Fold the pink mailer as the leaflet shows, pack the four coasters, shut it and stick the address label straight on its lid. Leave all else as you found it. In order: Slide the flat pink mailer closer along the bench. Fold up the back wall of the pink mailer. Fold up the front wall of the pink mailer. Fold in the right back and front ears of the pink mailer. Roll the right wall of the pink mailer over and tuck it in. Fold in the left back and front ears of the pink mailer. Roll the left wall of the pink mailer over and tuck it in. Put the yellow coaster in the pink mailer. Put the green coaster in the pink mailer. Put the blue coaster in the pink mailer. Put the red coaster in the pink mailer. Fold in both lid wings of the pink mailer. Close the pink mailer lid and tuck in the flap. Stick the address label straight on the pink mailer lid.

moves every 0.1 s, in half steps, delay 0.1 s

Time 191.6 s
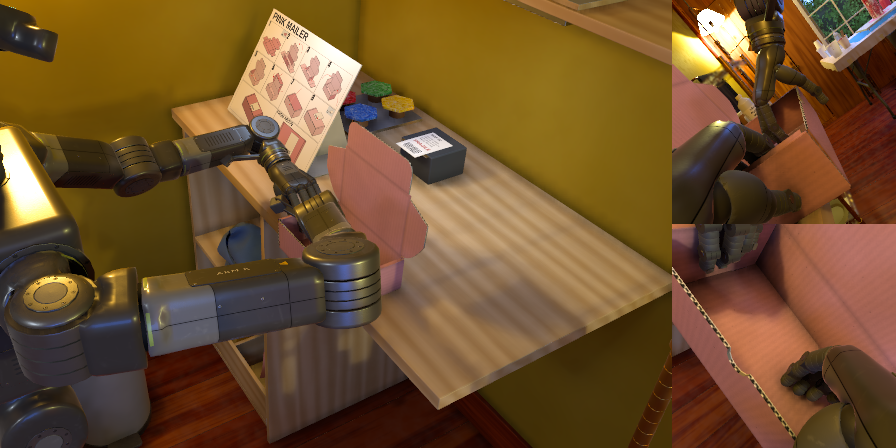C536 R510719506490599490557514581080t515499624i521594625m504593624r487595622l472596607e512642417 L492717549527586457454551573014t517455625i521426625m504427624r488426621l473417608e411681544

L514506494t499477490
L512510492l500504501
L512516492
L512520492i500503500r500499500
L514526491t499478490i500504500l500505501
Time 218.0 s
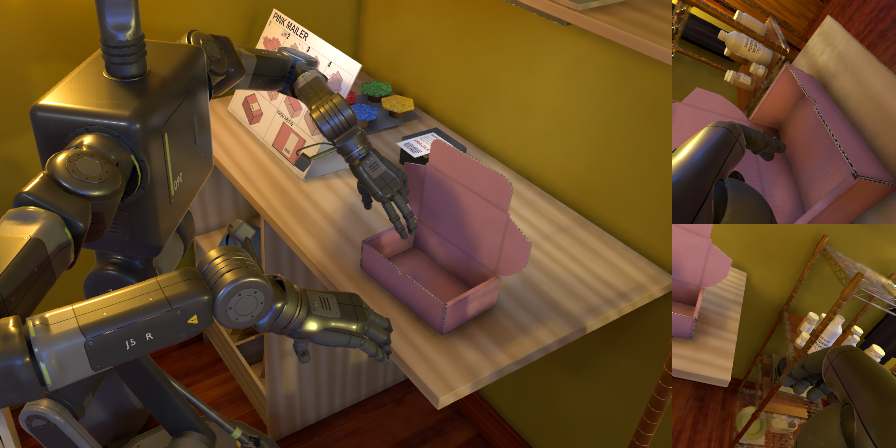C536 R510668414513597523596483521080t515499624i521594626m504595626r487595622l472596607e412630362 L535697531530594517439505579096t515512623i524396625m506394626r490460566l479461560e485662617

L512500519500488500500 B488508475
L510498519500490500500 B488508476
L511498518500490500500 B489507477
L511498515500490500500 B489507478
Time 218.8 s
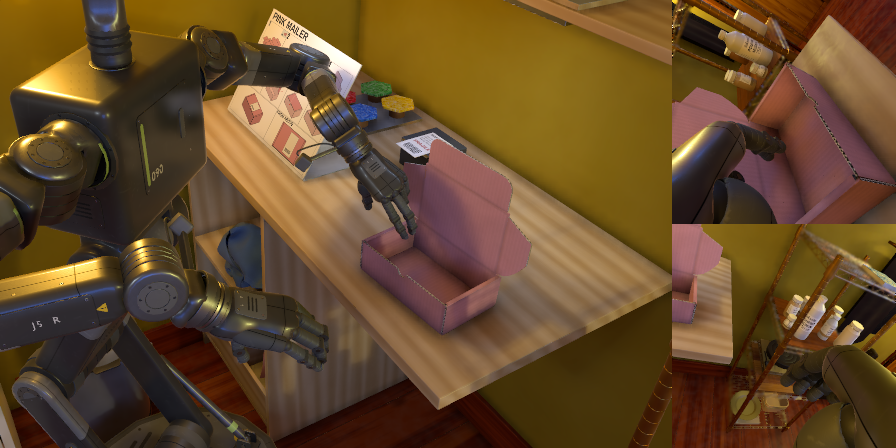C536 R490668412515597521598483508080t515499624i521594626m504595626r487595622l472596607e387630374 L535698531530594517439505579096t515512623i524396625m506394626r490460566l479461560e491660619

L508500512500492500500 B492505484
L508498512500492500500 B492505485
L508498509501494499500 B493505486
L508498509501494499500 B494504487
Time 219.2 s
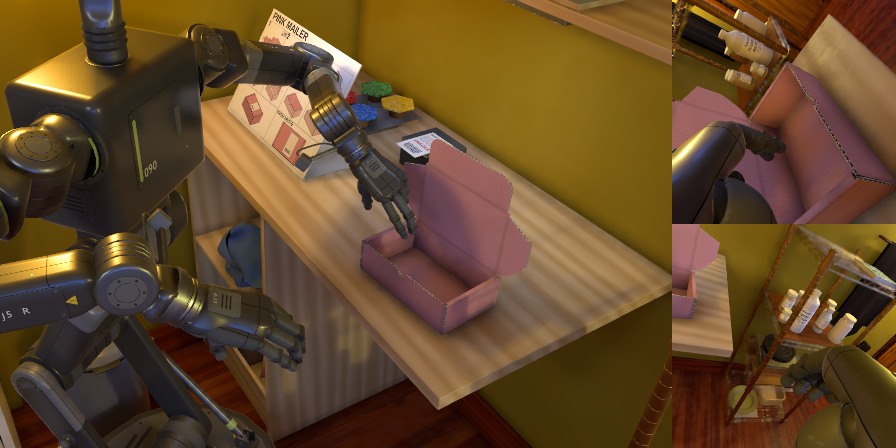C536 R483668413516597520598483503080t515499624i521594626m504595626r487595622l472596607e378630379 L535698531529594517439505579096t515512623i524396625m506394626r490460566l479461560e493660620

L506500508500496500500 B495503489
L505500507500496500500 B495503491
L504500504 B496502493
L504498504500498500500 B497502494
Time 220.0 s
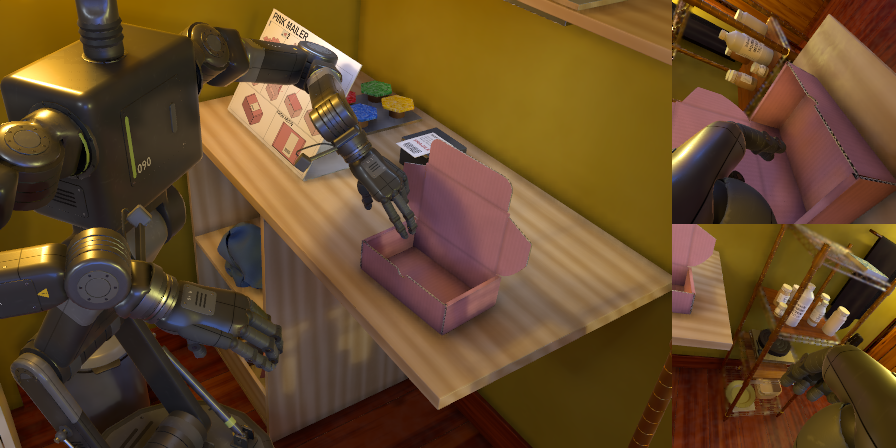C536 R477668413517597519598483499080t515499624i521594626m504595626r487595622l472596607e369630385 L535697531530594517439505579096t515512623i524396625m506394626r490460566l479461560e495659620

hold
hold
L485486526500516506500
L470472551502532510500
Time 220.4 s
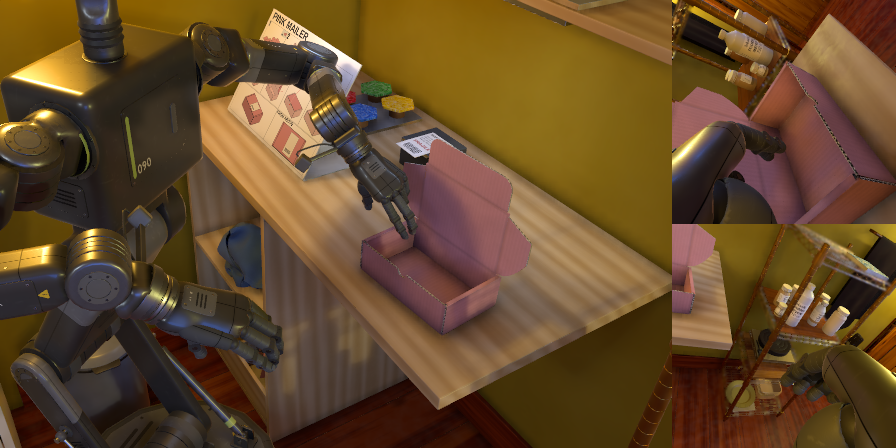C536 R477668413517597519599483499080t515499624i521594626m504595626r487595622l472596607e369630385 L535698531530594517439505579096t515512623i524396625m506394626r490460566l479461560e495659620

L459460570502542513500
L456460571501542514500
L462462573499542516500
L472466571498540514500
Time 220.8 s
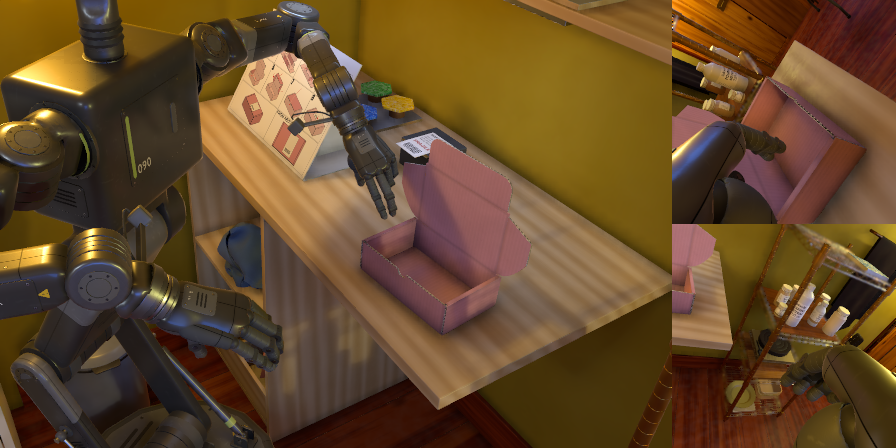C536 R477668413517597519598483499080t515499624i521594626m504595626r487595622l472596607e369630385 L528691543526596511461500592096t515512623i524396625m506394626r490460566l479461560e485642633

L483468570
L491474567498506506500
L497480564497484500500
L502486564496468499500
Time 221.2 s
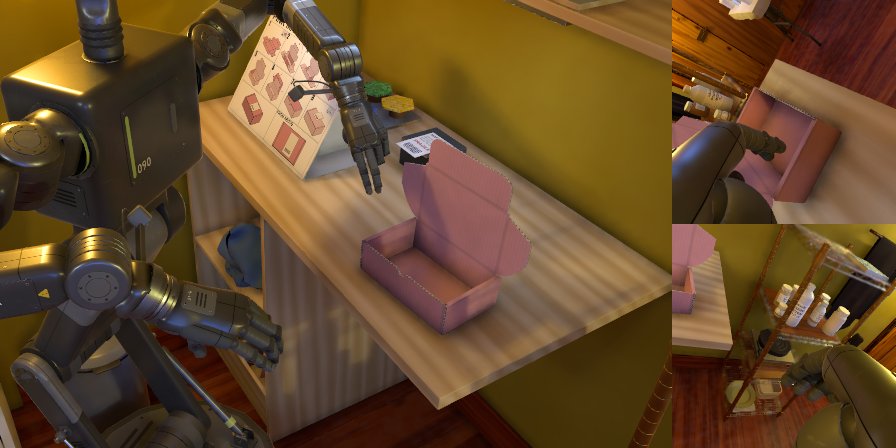C536 R477668413517597519598483499080t515499624i521594626m504595626r487595622l472596607e369630385 L524686556522597507474499596096t515512623i524396625m506394626r490460566l479461560e471622640

L508488563496458496500
L515490564497456495500
L518492564497456495500
L519494565497456495500
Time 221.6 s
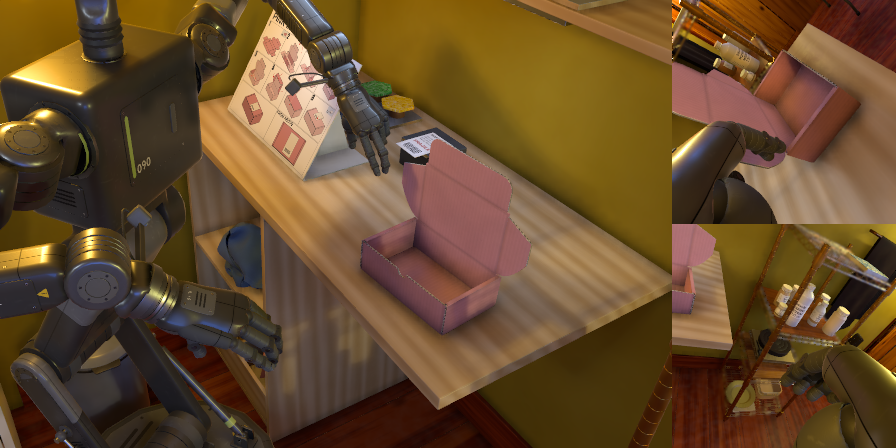C536 R477668413517597519598483499080t515499624i521594626m504595626r487595622l472596607e369630385 L526684568523597510449503586096t515512623i524396625m506394626r490460566l479461560e460610641

L519494565498456496500
L521494564498456496500
L522492565497456495500
L524494564497456495500
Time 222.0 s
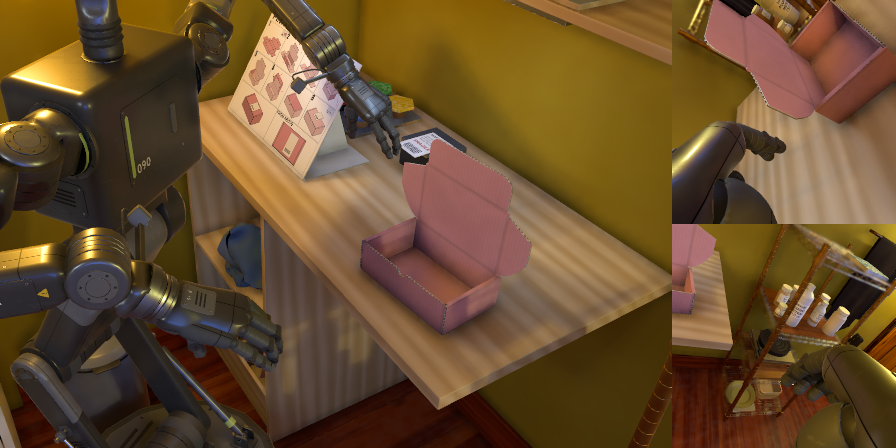C536 R477668413517597519598483499080t515499624i521594626m504595626r487595622l472596607e369630385 L529683581522596515427506568096t515512623i524396625m506394626r490460566l479461560e452606641

L524494564497456495500
L526496564497456495500
L529498563498456496500
L535500563501456496500
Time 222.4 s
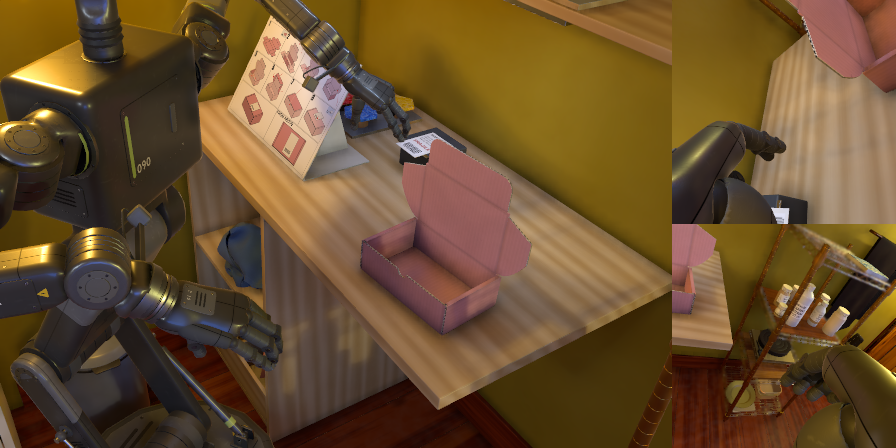C536 R477667413517597519598483499080t515499624i521594626m504595626r487595622l472596607e369630385 L533682593521596518411511545096t515512623i524396625m506394626r490460566l479461560e447608642

L538502563503454497500
L542502564503454497500e522530506
L545504564501456499500
L548504564503456497500
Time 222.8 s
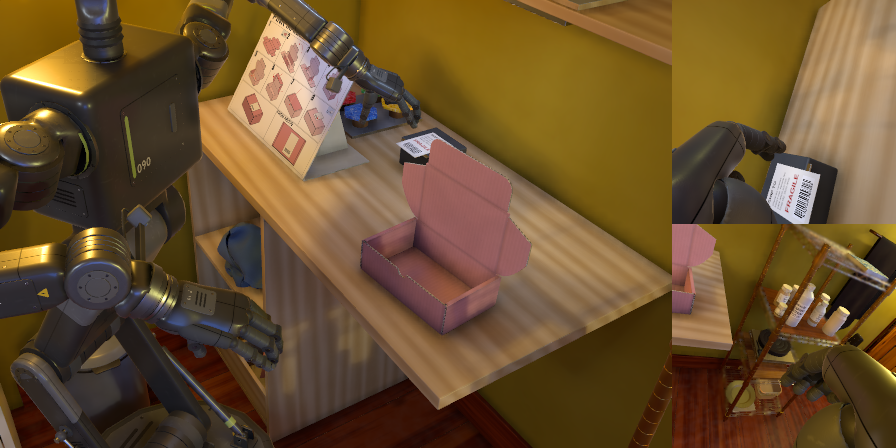C536 R477667413517597519598483499080t515499624i521594626m504595626r487595622l472596607e369630385 L541683607516596525402513514096t515512623i524396625m506394626r490460566l479461560e450614644

L548506564503456497500
L549506562503456497500
L549504562503456497500
L550506564504454498500
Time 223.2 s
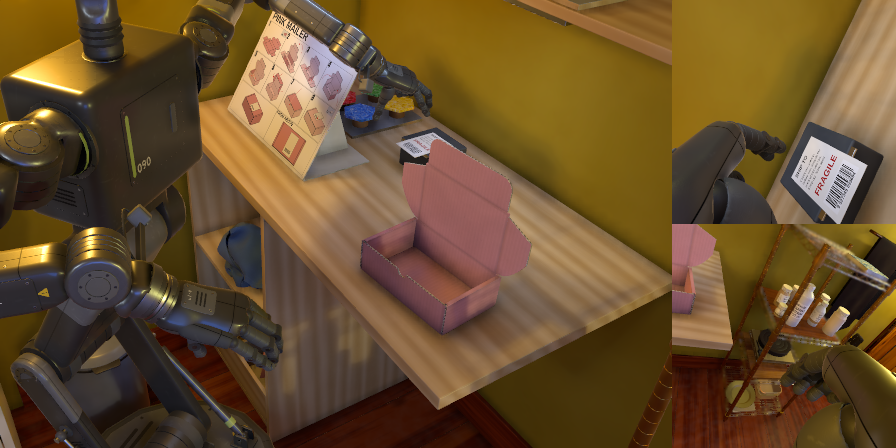C536 R477667413517597519598483499080t515499624i521594626m504595626r487595622l472596607e369630385 L548684618510595529402514489096t515512623i524396625m506394626r490460566l479461560e455617644

L549506562504454498500
L548506564503456500500
L545506564501456499500
L541506566503456497500
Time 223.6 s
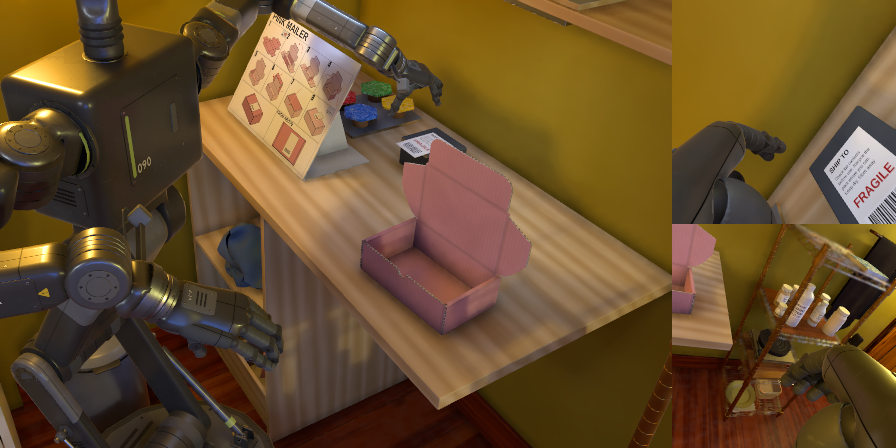C536 R477668413517597519598483499080t515499624i521594626m504595626r487595622l472596607e369630385 L557685630502595532409515461096t515512623i524396625m506394626r490460566l479461560e465623642

L534508567503456497500
L524508572501456499500
L512512591496458499500
L499514612489460498500
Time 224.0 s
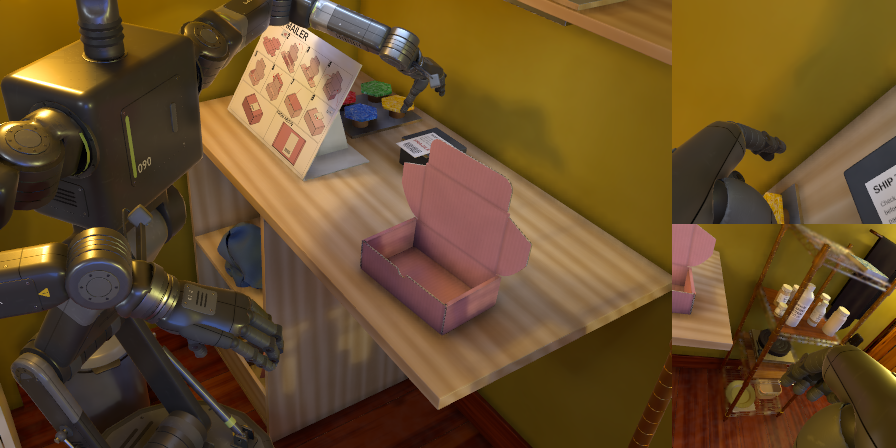C536 R477668413517597519598483499080t515499624i521594626m504595626r487595622l472596607e369630385 L562687644493595531424516436096t515512623i524396625m506394626r490460566l479461560e473628640

L485518626484462497500
L472518628484462497500
L466518625484462497500
L465518624484464497500
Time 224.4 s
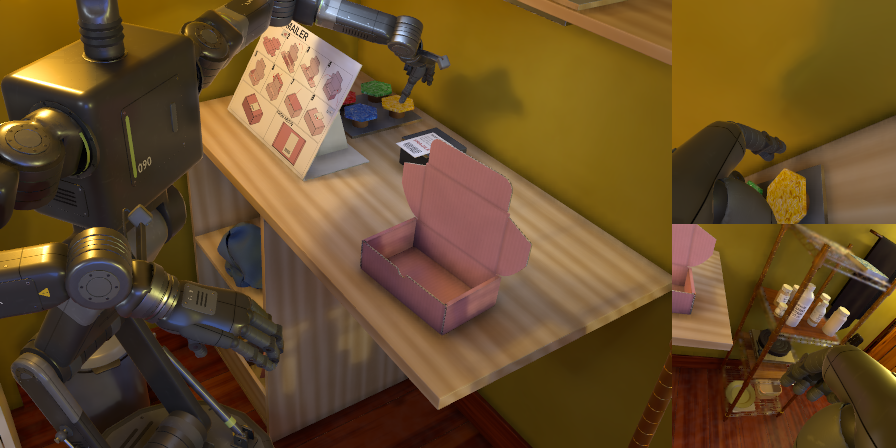C536 R477667413517597519598483499080t515499624i521594626m504595626r487595622l472596607e369630385 L559691667488597519443509418096t515512623i524396625m506394626r490460566l479461560e473628640

L465518624484464497500
L467516615486466498500
L478510576491476498500
hold
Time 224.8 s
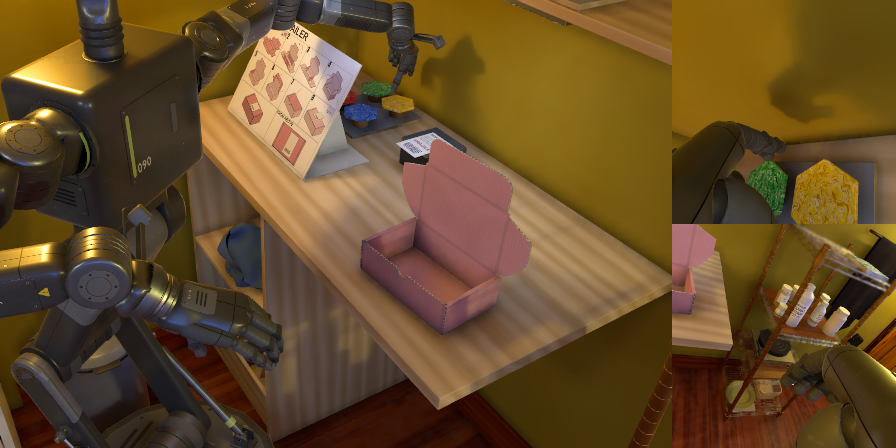C536 R477667413517597519598483499080t515499624i521594626m504595626r487595622l472596607e369630385 L553695689487599505464500407096t515512623i524396625m506394626r490460566l479461560e475630639

hold
hold
L500496497500500500500
hold
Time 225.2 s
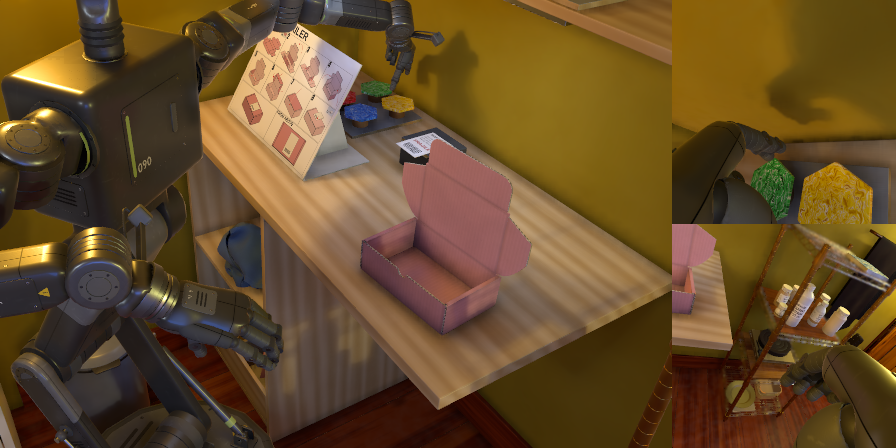C536 R477667413517597519598483499080t515499624i521594626m504595626r487595622l472596607e369630385 L552695691487599505466500406096t515512623i524396625m506394626r490460566l479461560e476631639

hold
hold
hold
L501498496
L504496493
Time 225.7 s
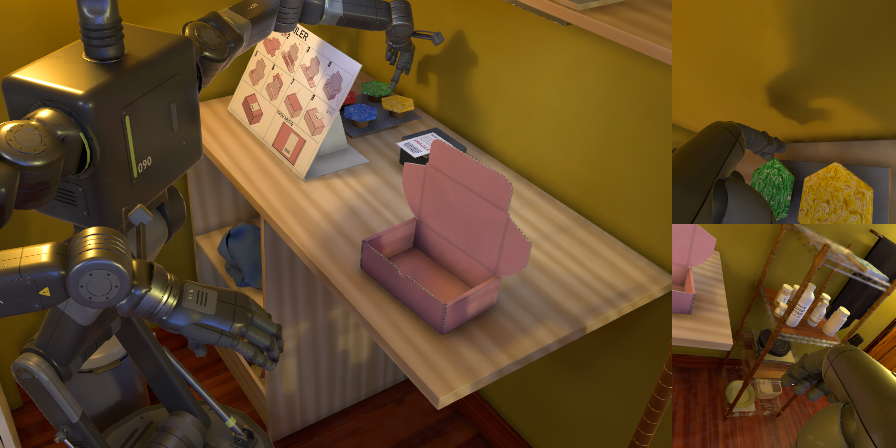C536 R477667413517597519599483500080t515499624i521594626m504595626r487595622l472596607e369630385 L552695691487599504466500406096t515512623i524396625m506394626r490460566l479461560e476631638

hold
hold
hold
L505524497500514500500
L510548498500526500500
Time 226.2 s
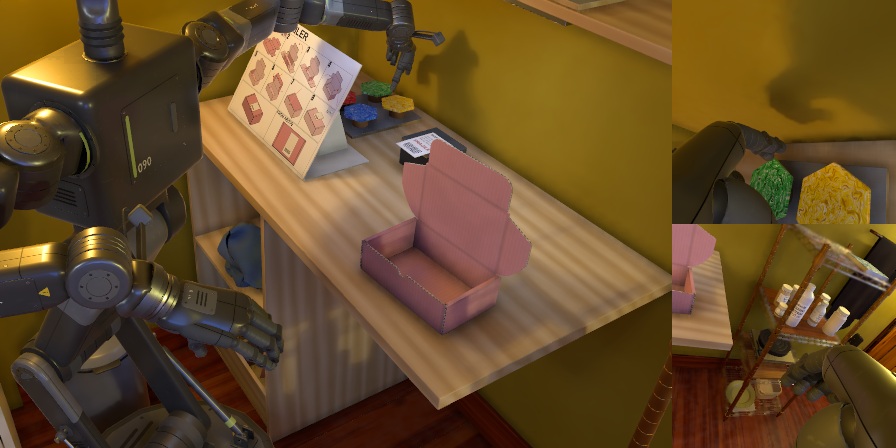C536 R477667413517597519599483499080t515499624i521594626m504595626r487595622l472596607e369630385 L552695691487599504466500406096t515512623i524396625m506394626r490460566l479461560e477631638

L508562500501526501500
L506558500500516500500
L501556499
L500550497
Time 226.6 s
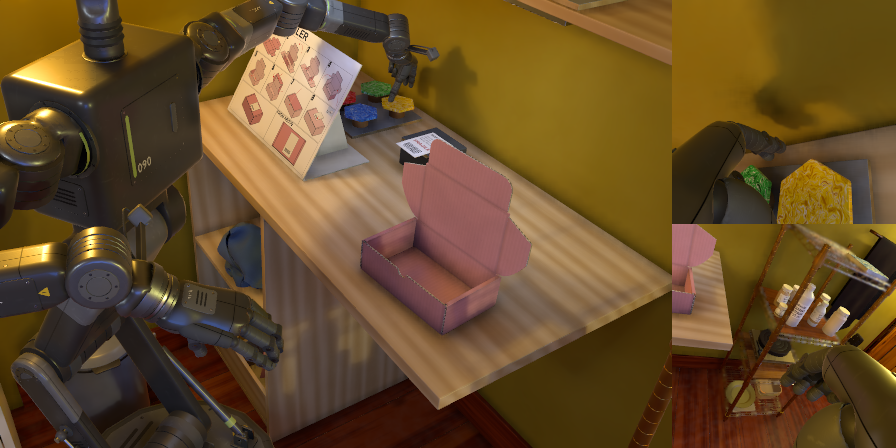C536 R477667413517597519598483499080t515499624i521594626m504595626r487595622l472596607e369630385 L554705691487599506453500412096t515512623i524396625m506394626r490460566l479461560e478633638

L500532497
hold
L501500499
hold
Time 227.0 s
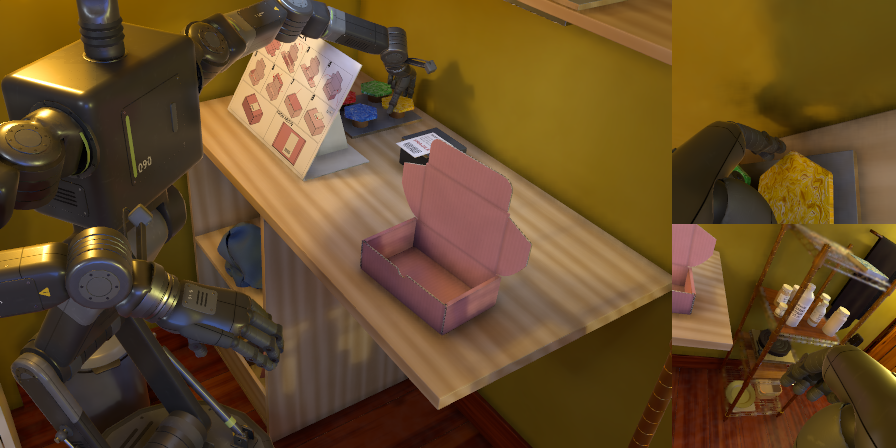C536 R477667413517597519598483500080t515499624i521594626m504595626r487595622l472596607e369630385 L554713691488599506452499412096t515512623i524396625m506394626r490460566l479461560e480636637

hold
Lt500495502i500505501m500505500
Li500505501
Li500503500
Lt500494501i500498499m500504500
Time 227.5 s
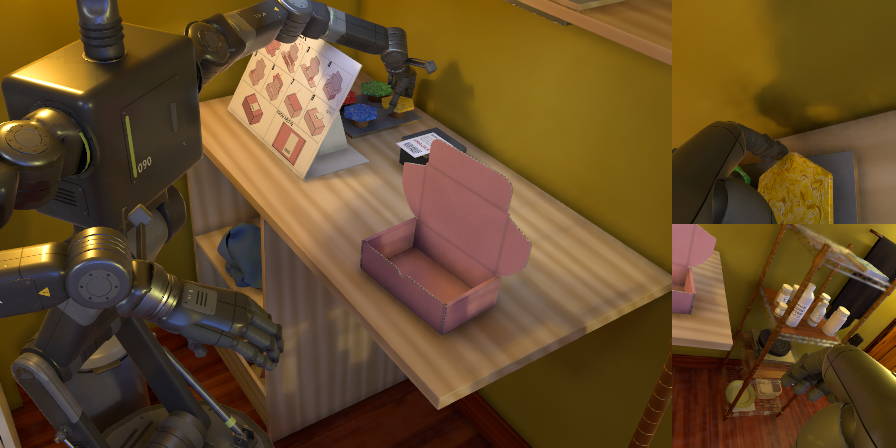C536 R477667413517597519599483499080t515499624i521594626m504595626r487595622l472596607e369630385 L554713691488599506452499412094t515509624i523402627m506398626r490460566l479461560e480636637

Lt500495500i500492498
Lt500499500m500504500
Lt500502500m500504500
Lm500504500
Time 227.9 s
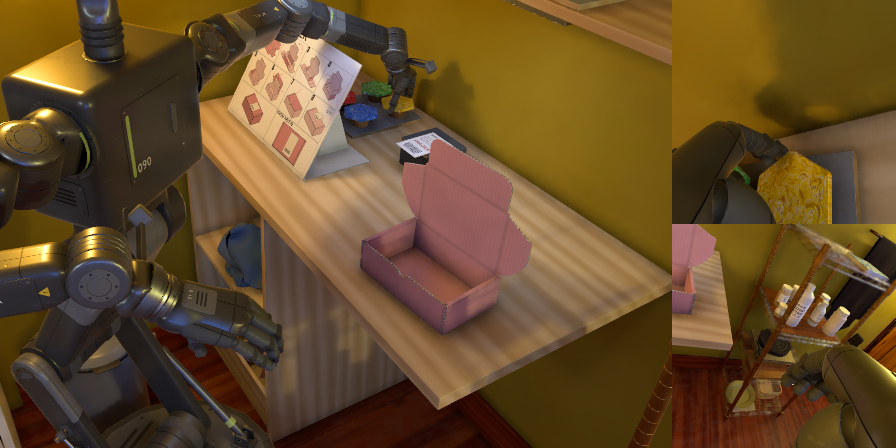C536 R477667413517597519598483499080t515499624i521594626m504595626r487595622l472596607e369630385 L554713691488599506452499412089t515504625i523399626m506402626r490460566l479461560e480636637

Lm500504500
Lm500504500
Lt500501500m500504500
Lt500497501i500501501m500501500
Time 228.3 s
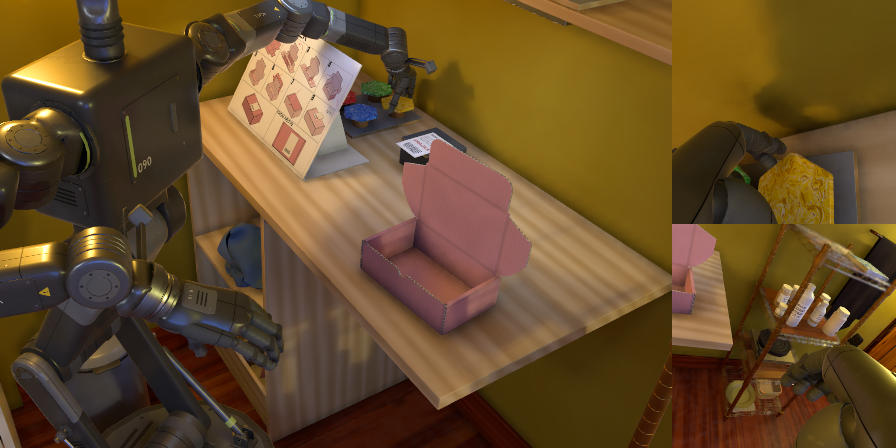C536 R477667413517597519598483500080t515499624i521594626m504595626r487595622l472596607e369630385 L554713691488599506452499412091t515507625i523397625m506406626r490460566l479461560e480636637

Lt500489502i500505501m500503499r500500498l500500498
Lt500482503i500508502m500507499r500500497l501500497
Lm500509500r500500497
Li500505501m500512499r500500497l501499497
